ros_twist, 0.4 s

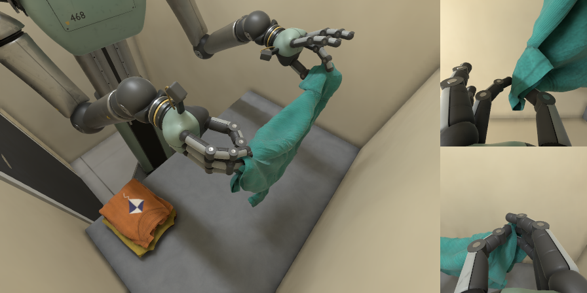R 686 -8 490, 96 27 -7, 27 -96 1, 0, tips 0 -11 144, 23 -4 145, 0 6 149, -23 0 145. L 631 322 475, 100 -4 -6, -6 -1 -100, 0, tips 0 8 146, 23 -78 145, 0 -9 149, -23 -78 145. Base. Camera 808 -147 785, -44 36 -82, 65 76 -2

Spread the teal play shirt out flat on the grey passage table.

right_twist: {linear: {x: 0.001, y: -0.008, z: -0.023}, angular: {x: 0.00, y: 0.02, z: 0.00}}
right_gripper: {position: 0.000}
right_thumb: {thumb_x: 0.000, thumb_y: 0.000, thumb_z: 0.000}
right_index: {index_x: 0.000, index_y: 0.000, index_z: 0.000}
right_middle: {middle_x: 0.000, middle_y: 0.000, middle_z: 0.000}
right_ring: {ring_x: 0.000, ring_y: 0.000, ring_z: 0.000}
left_twist: {linear: {x: 0.001, y: -0.006, z: 0.004}, angular: {x: 0.00, y: 0.00, z: 0.00}}
left_gripper: {position: 0.000}
left_thumb: {thumb_x: 0.000, thumb_y: 0.000, thumb_z: 0.000}
left_index: {index_x: 0.000, index_y: 0.000, index_z: 0.000}
left_middle: {middle_x: 0.000, middle_y: 0.000, middle_z: 0.000}
left_ring: {ring_x: 0.000, ring_y: 0.000, ring_z: 0.000}
cmd_vel: {linear: {x: 0.000, y: 0.000}, angular: {z: 0.000}}
